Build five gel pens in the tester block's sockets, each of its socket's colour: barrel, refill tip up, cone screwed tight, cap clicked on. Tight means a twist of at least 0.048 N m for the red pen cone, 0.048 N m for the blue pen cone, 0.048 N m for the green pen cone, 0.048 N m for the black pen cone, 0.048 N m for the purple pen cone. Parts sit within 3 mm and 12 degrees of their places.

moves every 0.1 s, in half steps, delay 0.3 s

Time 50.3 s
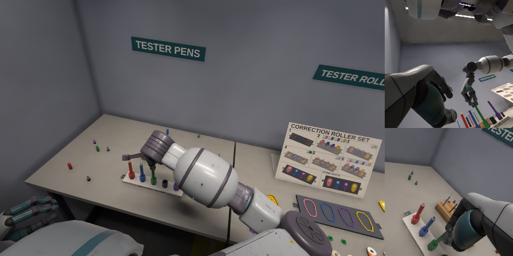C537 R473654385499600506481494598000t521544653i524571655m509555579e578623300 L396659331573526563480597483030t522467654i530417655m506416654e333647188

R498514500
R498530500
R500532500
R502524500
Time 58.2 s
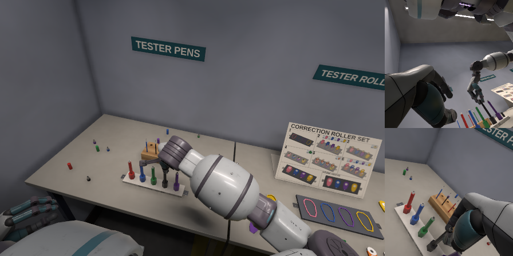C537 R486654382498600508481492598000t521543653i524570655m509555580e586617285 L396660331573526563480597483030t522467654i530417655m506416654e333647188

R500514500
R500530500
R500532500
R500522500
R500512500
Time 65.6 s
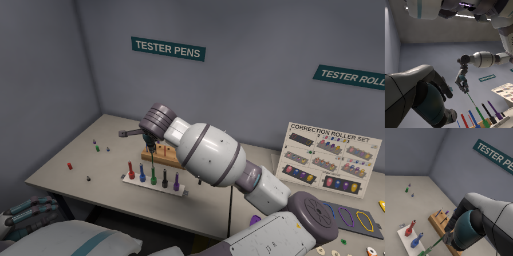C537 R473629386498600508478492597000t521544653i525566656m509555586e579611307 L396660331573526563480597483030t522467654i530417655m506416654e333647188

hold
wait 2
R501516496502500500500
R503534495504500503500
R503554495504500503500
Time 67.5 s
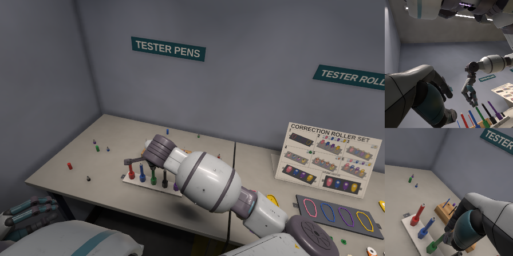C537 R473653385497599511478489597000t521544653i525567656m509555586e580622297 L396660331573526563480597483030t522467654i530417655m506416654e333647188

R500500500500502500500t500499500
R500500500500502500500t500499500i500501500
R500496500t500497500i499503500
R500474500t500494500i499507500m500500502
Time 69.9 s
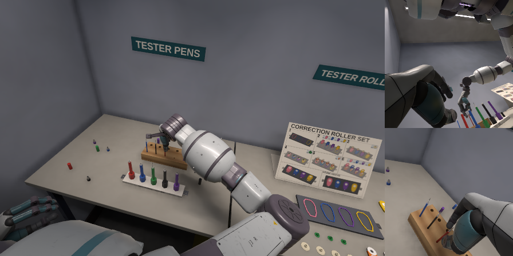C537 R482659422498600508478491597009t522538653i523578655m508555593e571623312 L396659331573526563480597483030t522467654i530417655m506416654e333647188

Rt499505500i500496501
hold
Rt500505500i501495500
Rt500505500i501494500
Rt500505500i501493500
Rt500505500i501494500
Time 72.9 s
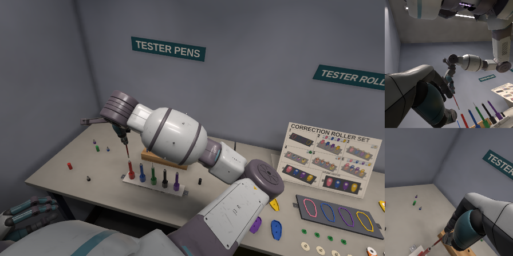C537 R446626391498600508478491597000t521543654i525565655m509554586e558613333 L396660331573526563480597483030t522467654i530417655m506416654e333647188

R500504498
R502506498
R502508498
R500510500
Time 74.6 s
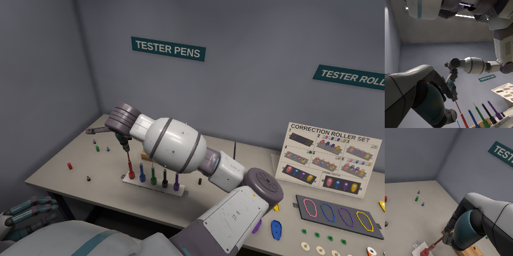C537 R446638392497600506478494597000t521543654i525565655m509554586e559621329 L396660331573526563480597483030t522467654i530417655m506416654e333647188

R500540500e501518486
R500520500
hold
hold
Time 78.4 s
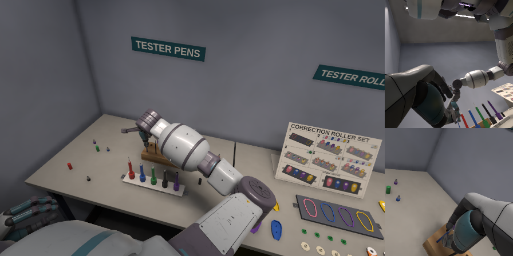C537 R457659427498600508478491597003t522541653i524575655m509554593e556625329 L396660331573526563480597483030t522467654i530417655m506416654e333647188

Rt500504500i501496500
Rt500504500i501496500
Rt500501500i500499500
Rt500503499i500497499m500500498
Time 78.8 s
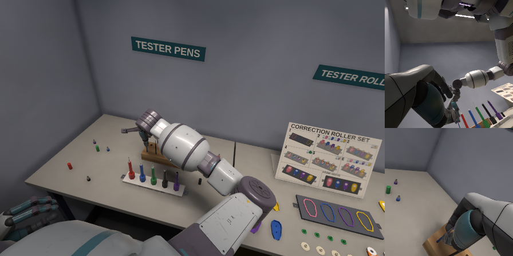C537 R457659427498600508478491597000t522546653i524571655m509554593e556625329 L396660331573526563480597483030t522467654i530417655m506416654e333647188

Rm500500496
R500496500t500504499i501495499
R500476500t500504499m500500496
R500450500m500500497
R500418498m500500497
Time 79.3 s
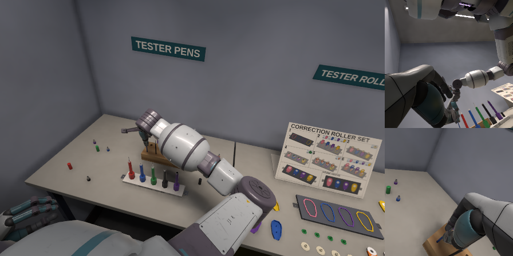C537 R457659427498600508478491597000t522547653i524569655m509554590e556625329 L396660331573526563480597483030t522467654i530417655m506416654e333647188

R500396492e506446522
R500392469e515442515
R504402444e522452501
R505424415e530468486
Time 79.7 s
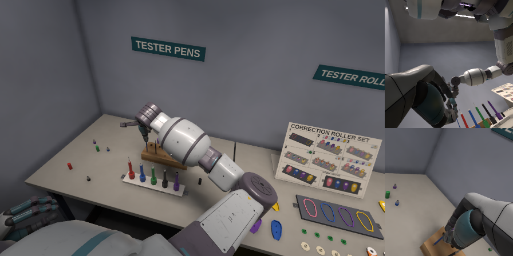C537 R457645427497600509478491597000t522547653i525569655m509554586e557618332 L396660331573526563480597483030t522467654i530417655m506416654e333647188

R507440397e534474474
R507460387e535484469
R506466391e533484468
R504486411e526492473
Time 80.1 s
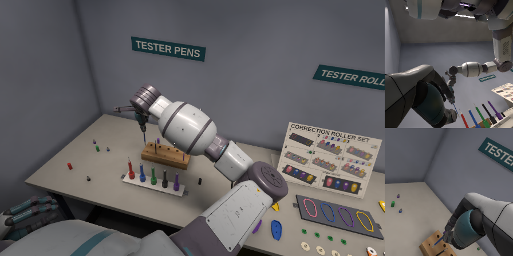C537 R458626413498600509478491597000t522547653i525569655m509554586e563610329 L396660331573526563480597483030t522467654i530417655m506416654e333647188

R503502435
R501524464
R501536486
R500528498
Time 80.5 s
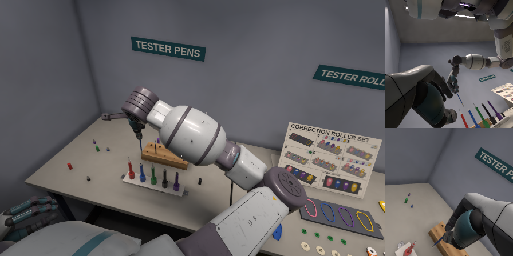C537 R459621391498600510477490597000t521547653i525569655m509554586e569608323 L396659331573526563480597483030t522467654i530417655m506416654e333647188

R500510500
hold
hold
R498502500
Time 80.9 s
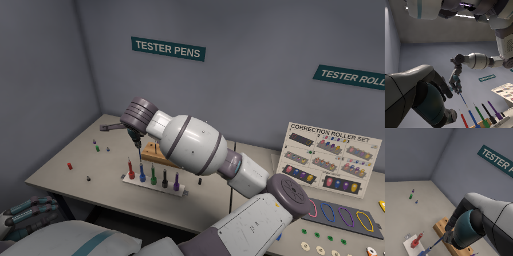C537 R460626388498600509478491597000t521547653i525569655m509554586e570611321 L396660331573526563480597483030t522467654i530417655m506416654e333647188

R498506500
R498508500t501504499i500497499
R500510500
R500510500
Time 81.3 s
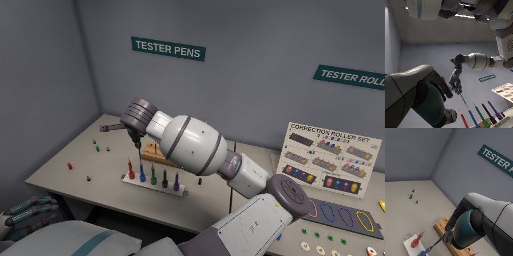C537 R459626388498600508477491597000t521547653i525569655m509554586e570612321 L396660331573526563480597483030t522467654i530417655m506416654e333647188

R500510500
R500506500
hold
hold
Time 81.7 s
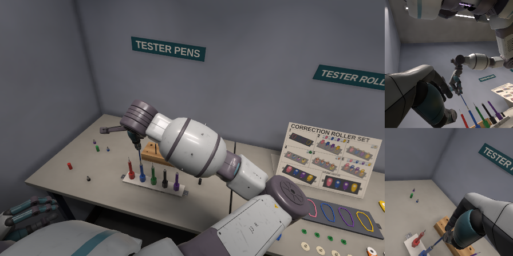C537 R459629388498600508477492597000t522547653i524569655m509554586e570613320 L396660331573526563480597483030t522467654i530417655m506416654e333647188

R502516500
R504534499502500502500
R504554499
R502568498502500502500e508530471
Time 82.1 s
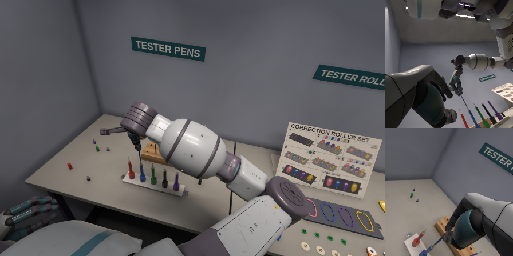C537 R459629388498600508477491597000t522547653i524569655m509554586e570614320 L396660331573526563480597483030t522467654i530417655m506416654e333647188

R500576498
R500572498
R500556500
R500538500
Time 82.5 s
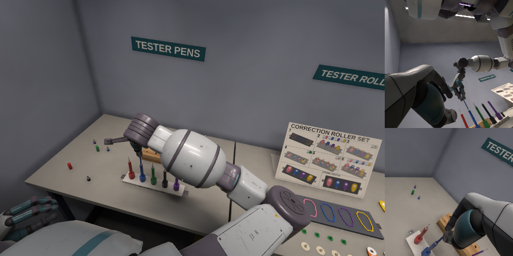C537 R460642388496600509478490597000t522547653i524569655m509554586e571620313 L396660331573526563480597483030t522467654i530417655m506416654e333647188

R500518500
hold
R500500500
hold
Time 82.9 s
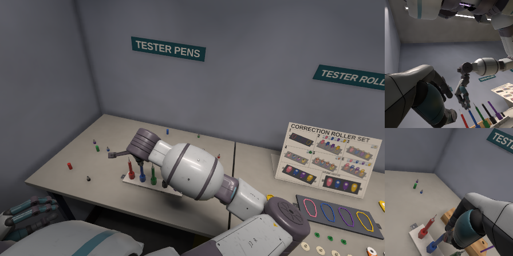C537 R460653388496600509478490597000t522547653i524569655m509554586e571625310 L396659331573526563480597483030t522467654i530417655m506416654e333647188

Rt501503499
Rt500501500i500499500
Rt500499500i500501500
hold
Rt500499500i500501500
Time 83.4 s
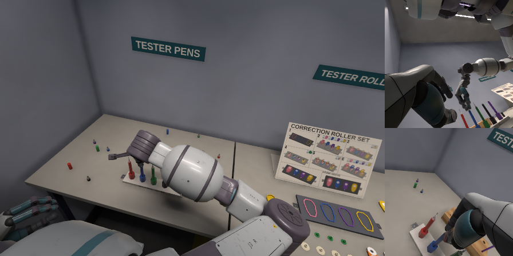C537 R460653388496600509478490597000t522546653i524569655m509554586e571625310 L396660331573526563480597483030t522467654i530417655m506416654e333647188

Rt500499500i500501500
R500496500t500497500i499503500
R500476500t500494500i499507500m500500502
R500450502t500493500i499508500m500500505e500472518
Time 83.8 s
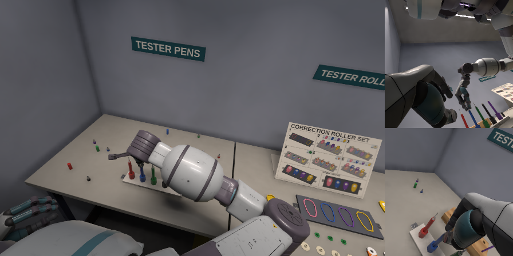C537 R460653388496600509478490597000t522545654i524571655m509554586e571625310 L396660331573526563480597483030t522467654i530417655m506416654e333647188

R502422511m500500503e500456531
R507406526498500500500i500502500m500500503e498448538
R514412552m500500503e492450539
R521428578e488456538
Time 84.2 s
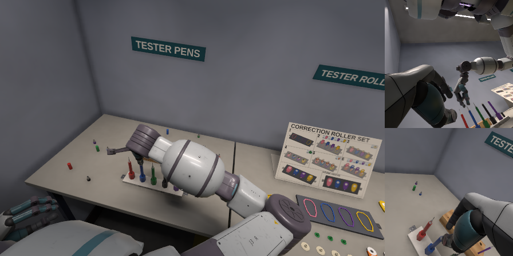C537 R460643389496599510478490597007t521538654i523578655m509554589e571620314 L396659331573526563480597483030t522467654i530417655m506416654e333647188

R527458596500500498500e485472534
R527486604e481486531
R528516602500500498500e481500523
R524544589e483514515
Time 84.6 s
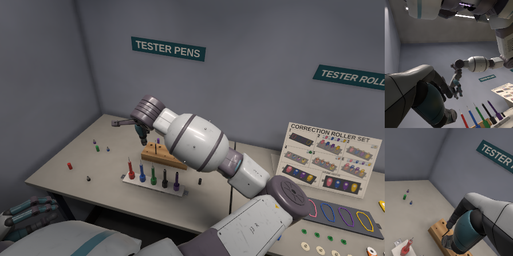C537 R464628404497600508477491597008t521538654i523578655m509554592e569611322 L396660331573526563480597483030t522467654i530417655m506416654e333647188

R518576563e488534500
R511600535e493546486
R505606513e494550478
R500598502e497546477
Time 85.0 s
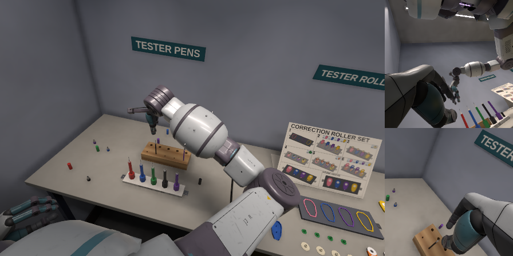C537 R469636423498600507477493597008t521538654i523578655m509554592e565613326 L396660331573526563480597483030t522467654i530417655m506416654e333647188

R498576498
R498550498
R500524498
hold
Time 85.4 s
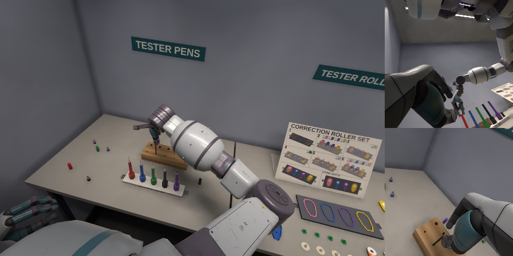C537 R470656425498600508477492597008t521538654i523578655m509554592e564622322 L396660331573526563480597483030t522467654i530417655m506416654e333647188

hold
hold
Rt500503500i500496500
Rt500506500i501493500
Rt500506500i501493500
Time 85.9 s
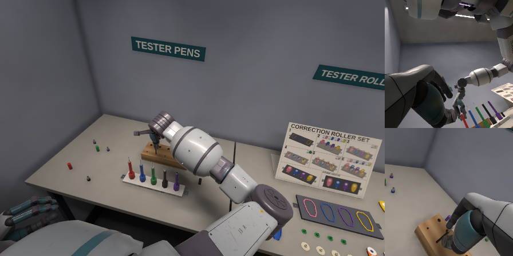C537 R470659425498600508477491597008t521538654i523578655m509554592e564624321 L396660331573526563480597483030t522467654i530417655m506416654e333647188

Rt500506500i501493500
Rt500505500i501493500
Rt500505500i501494500
R500498500t500501499
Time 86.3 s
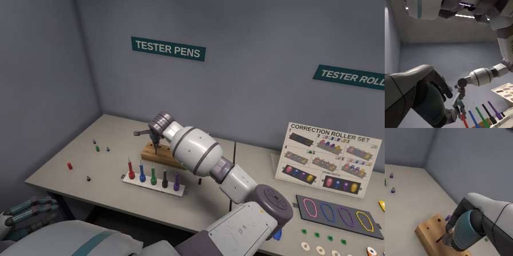C537 R470659425498600508477491597000t522544654i524571656m509554592e564624321 L396660331573526563480597483030t522467654i530417655m506416654e333647188

R500480500t500504498i501494498m500500499
R500454500i500496498m500500497
R500420500i500498499m500499496
R501400494m500500496e506450522
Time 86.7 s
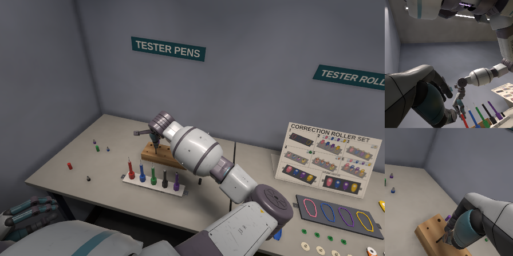C537 R470657425498600508477491597000t521544654i525565655m509554592e564623321 L396660331573526563480597483030t522467654i530417655m506416654e333647188

R506390481e516442513
R516396462t501507498m500501497e523448499
R525412438e536458475
R534430417e546464456
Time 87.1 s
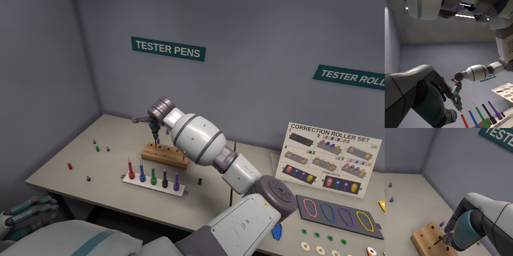C537 R470637423498600509477491597000t521543654i525564655m509554588e566614324 L396660331573526563480597483030t522467654i530417655m506416654e333647188

R540450404e551470439
R542466396e554476427
R540470396e551476423
R537482401e547478422
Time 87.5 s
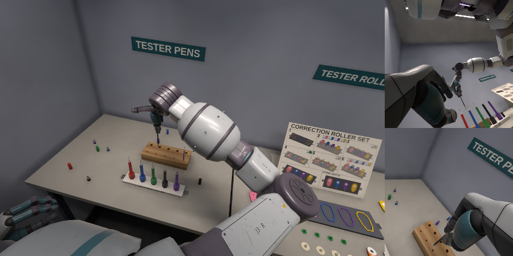C537 R477621406498600509477491597000t521543654i525564655m509555586e576606315 L396660331573526563480597483030t522467654i530417655m506416654e333647188

R530504425e537486428
R521530447
R512544474
R504546491
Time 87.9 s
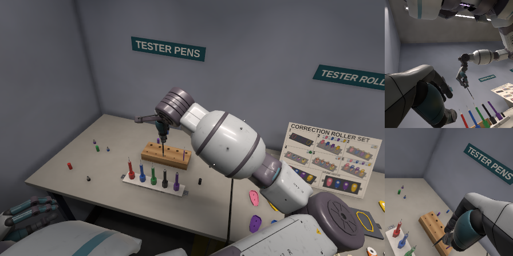C537 R485618386498600509477490597000t521543654i525564655m509555585e586602298 L396659331573526563480597483030t522467654i530417655m506416654e333647189

R500528500
hold
hold
hold
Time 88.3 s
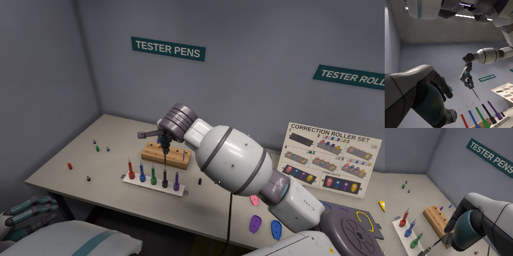C537 R486626382498600509477491597000t521543654i525564655m509555585e588604292 L396660331573526563480597483030t522467654i530417655m506416654e333647188

R499504496
R499506494
R499508496
R498510498
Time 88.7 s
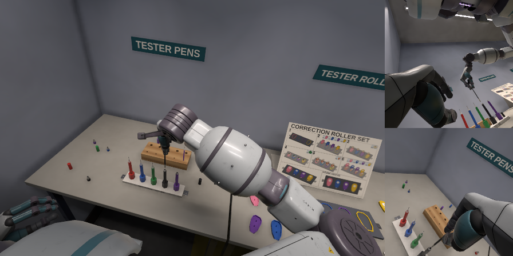C537 R486626382498600508477491597000t521543654i525564655m509555585e588605292 L396660331573526563480597483030t522467654i530417655m506416654e333647188

R500512500
R500512500
hold
R500502500
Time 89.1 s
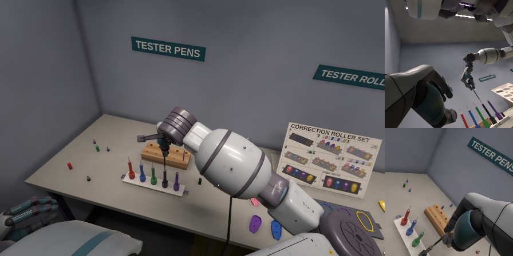C537 R486628381498600508477491597000t521543654i525564655m509555585e588605291 L396660331573526563480597483030t522467654i530417655m506416654e333647188

hold
hold
R501516506498500502500
R502534511494500501500
R502554509494500501500
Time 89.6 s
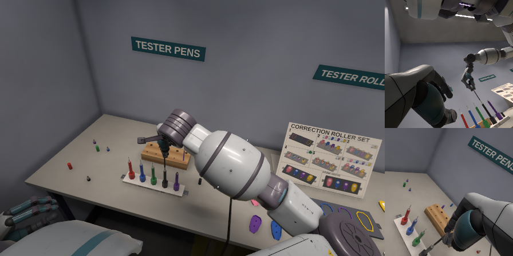C537 R486629381498600508477491597000t521543654i525564655m509555585e588606291 L396660331573526563480597483030t522467654i530417655m506416654e333647188

R501566504496500501500
R500574500e500524482
R500572498
R500558498
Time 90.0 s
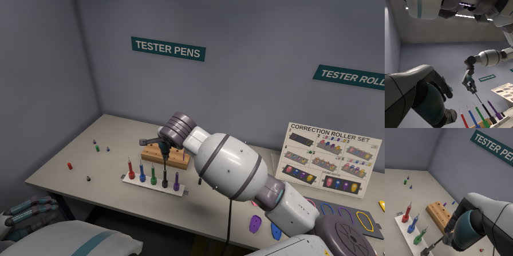C537 R486638383497600504477495597000t521543654i525564655m509555585e587611290 L396660331573526563480597483030t522467654i530417655m506416654e333647188

R500540500
R500518500
R500506500
hold
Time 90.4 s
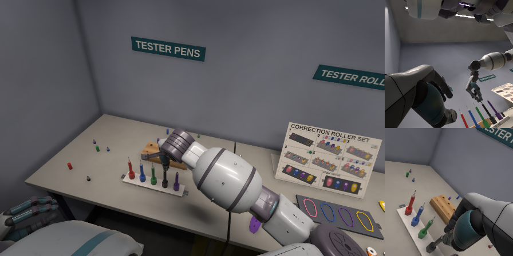C537 R486652382497600504477496597000t521543654i525564655m509555585e586615287 L396660331573526563480597483030t522467654i530417655m506416654e333647188

hold
Rt502505499
Rt501502500
Rt500499500i500501500
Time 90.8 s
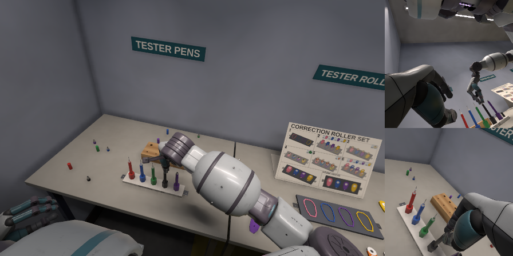C537 R486653383497600504477495597000t521543654i525564655m509555585e586615287 L396660331573526563480597483030t522467654i530417655m506416654e333647188

hold
Rt500500499i500503501
R500496500i499504501
R500474500t500499500i499506502
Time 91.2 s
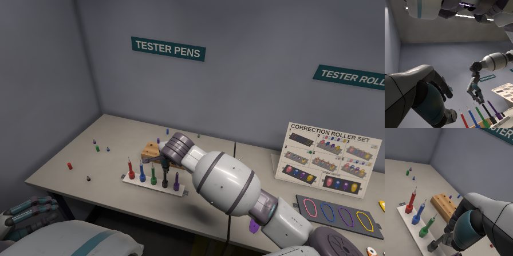C537 R486653383497600504477495597000t521540654i526563654m509555585e586615287 L396660331573526563480597483030t522467654i530417655m506416654e333647188

R502448502t500495500i498511501m500500502
R506422511t500492500i497520501m500500505
R514406523i498512499m500500506e504458527
R527410546502500500500t500498500i499505499e502458529
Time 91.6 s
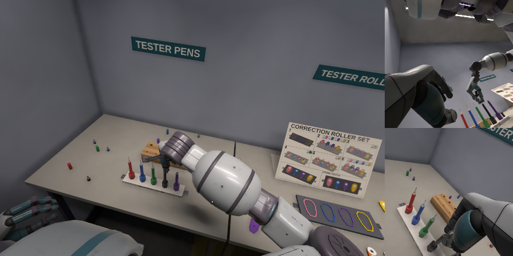C537 R486649383497600504477495597001t521539654i525567656m509555586e587613288 L396660331573526563480597483030t522467654i530417655m506416654e333647188

R541430570502500498500t500501500i500499499m500500502e498468528
R551460586502500498500t500503500i500499500m500500501e494484527
R556486593t500503500i500499500e491494525
R555520591502500500500t500503500e490510518
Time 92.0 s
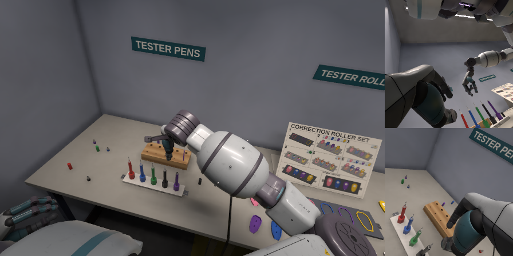C537 R491631390497600505477494597014t521533654i523580655m509554592e587605294 L396660331573526563480597483030t522467654i530417655m506416654e333647188

R548542582504500499500t500503500e489518512
R535578556e492532500
R520598533504502499500e494540489
R508608512e495542483
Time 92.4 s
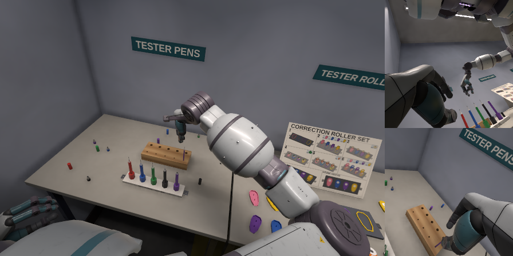C537 R502630410497600506477493597010t521536654i523579655m509554592e584606299 L396660331573526563480597483030t522467654i530417655m506416654e333647188

R502600500
R500576498
R498550498
R498524498
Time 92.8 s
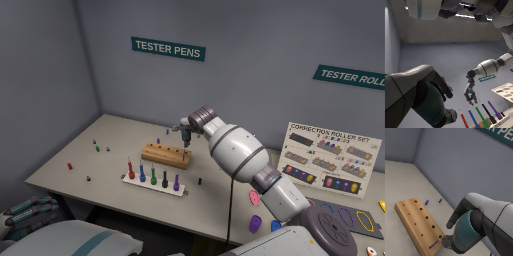C537 R506650417498600507478492597008t521538654i523579655m509554592e583614296 L396660331573526563480597483030t522467654i530417655m506416654e333647188

hold
hold
Rt500503500i500498500
Rt500506500i501494500
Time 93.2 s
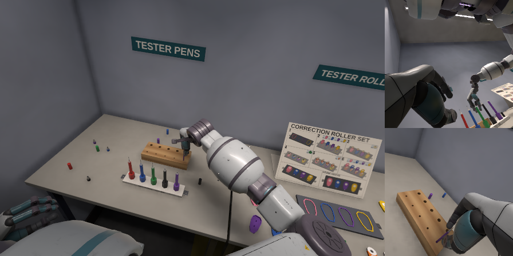C537 R506659416498600508478492597008t521538654i523579655m509554592e582617295 L396660331573526563480597483030t522467654i530417655m506416654e333647188

hold
Rt500506500i501494500
Rt500506500i501494500
Rt500506500i500494500
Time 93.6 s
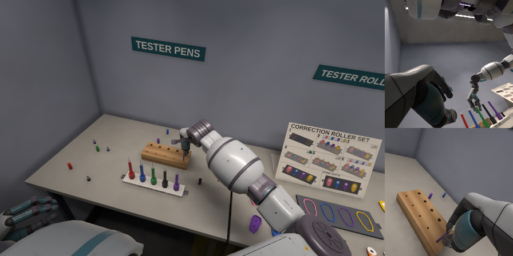C537 R506659416498600508478492597001t521543654i524574655m509554592e582617295 L396660331573526563480597483030t522467654i530417655m506416654e333647188

Rt500506500i500494500
Rt500504498i500496498
R500498500i501496498m500500497
R500478500t501504498m500499496
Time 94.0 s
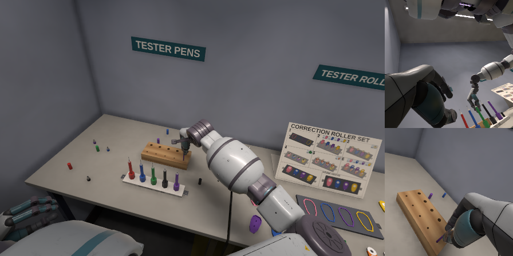C537 R506659416498600508478491597000t521547654i524570656m509554592e582617295 L396660331573526563480597483030t522467654i530417655m506416654e333647188

R502450500
R500418500m500500496
R497398493e510456512
R494392472e514450501
